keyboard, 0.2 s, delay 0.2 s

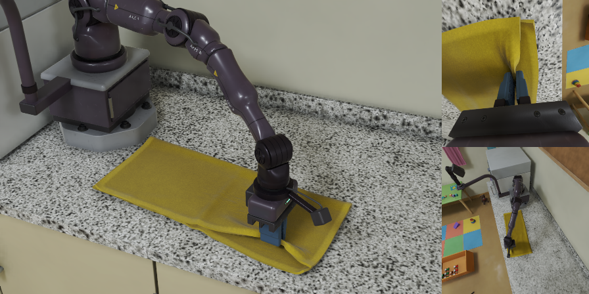R 88 716 779, 3 100 -2, -53 0 -85, 8. Camera 750, -1 56 83, 100 1 0

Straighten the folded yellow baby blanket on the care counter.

> a5 s3 x1
